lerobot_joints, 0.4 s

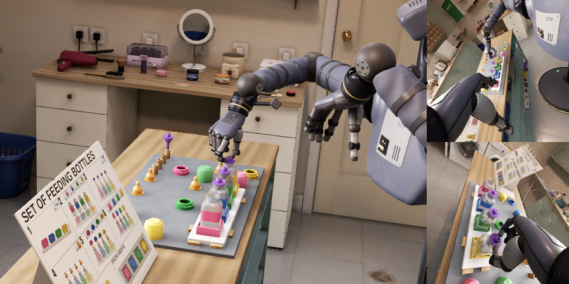R joints 65 90 -69 125 90 -50 -4, 428 -317 117, 0 0 -100, 79 62 0, 13, tips 17 27 106, 17 66 108, 6 43 69, -10 42 61, -21 40 56. L joints 95 64 -55 115 127 -89 -21, 370 200 342, 0 0 -100, -9 100 0, 96, tips 15 12 123, 21 -106 124, 4 -106 125, -13 -107 122, -28 -104 102. Torso joints 662. Camera 1022 1429 784, -29 -91 -32, -96 28 7
{"right_j1.pos": 64.7, "right_j2.pos": 89.9, "right_j3.pos": -68.7, "right_j4.pos": 125.1, "right_j5.pos": 89.8, "right_j6.pos": -49.7, "right_j7.pos": -3.7, "right_grip.pos": 13, "right_thumb_x.pos": 17.5, "right_thumb_y.pos": 26.8, "right_thumb_z.pos": 106.2, "right_index_x.pos": 17.4, "right_index_y.pos": 65.7, "right_index_z.pos": 107.6, "right_middle_x.pos": 6.3, "right_middle_y.pos": 43.4, "right_middle_z.pos": 68.6, "right_ring_x.pos": -9.8, "right_ring_y.pos": 41.9, "right_ring_z.pos": 61.3, "right_little_x.pos": -21.2, "right_little_y.pos": 40.4, "right_little_z.pos": 55.6, "left_j1.pos": 95.2, "left_j2.pos": 63.7, "left_j3.pos": -55.2, "left_j4.pos": 115.4, "left_j5.pos": 126.9, "left_j6.pos": -89.5, "left_j7.pos": -21.3, "left_grip.pos": 100, "left_thumb_x.pos": 15.1, "left_thumb_y.pos": 12.0, "left_thumb_z.pos": 123.1, "left_index_x.pos": 21.1, "left_index_y.pos": -105.7, "left_index_z.pos": 124.2, "left_middle_x.pos": 4.0, "left_middle_y.pos": -106.2, "left_middle_z.pos": 125.3, "left_ring_x.pos": -12.5, "left_ring_y.pos": -106.9, "left_ring_z.pos": 121.6, "left_little_x.pos": -28.1, "left_little_y.pos": -104.4, "left_little_z.pos": 102.2, "t1.pos": 661.7}

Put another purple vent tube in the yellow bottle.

{"right_j1.pos": 65.8, "right_j2.pos": 90.2, "right_j3.pos": -67.2, "right_j4.pos": 124.9, "right_j5.pos": 91.7, "right_j6.pos": -51.8, "right_j7.pos": -4.3, "right_grip.pos": 14, "right_thumb_x.pos": 17.5, "right_thumb_y.pos": 28.5, "right_thumb_z.pos": 105.8, "right_index_x.pos": 17.3, "right_index_y.pos": 68.3, "right_index_z.pos": 107.1, "right_middle_x.pos": 6.3, "right_middle_y.pos": 43.5, "right_middle_z.pos": 74.1, "right_ring_x.pos": -9.8, "right_ring_y.pos": 40.9, "right_ring_z.pos": 65.0, "right_little_x.pos": -21.3, "right_little_y.pos": 39.1, "right_little_z.pos": 59.4, "left_j1.pos": 95.3, "left_j2.pos": 63.8, "left_j3.pos": -55.2, "left_j4.pos": 115.4, "left_j5.pos": 127.0, "left_j6.pos": -89.5, "left_j7.pos": -21.3, "left_grip.pos": 100, "left_thumb_x.pos": 15.1, "left_thumb_y.pos": 12.0, "left_thumb_z.pos": 123.1, "left_index_x.pos": 21.1, "left_index_y.pos": -105.7, "left_index_z.pos": 124.2, "left_middle_x.pos": 4.0, "left_middle_y.pos": -106.2, "left_middle_z.pos": 125.3, "left_ring_x.pos": -12.5, "left_ring_y.pos": -106.9, "left_ring_z.pos": 121.6, "left_little_x.pos": -28.1, "left_little_y.pos": -104.4, "left_little_z.pos": 102.2, "t1.pos": 661.7}
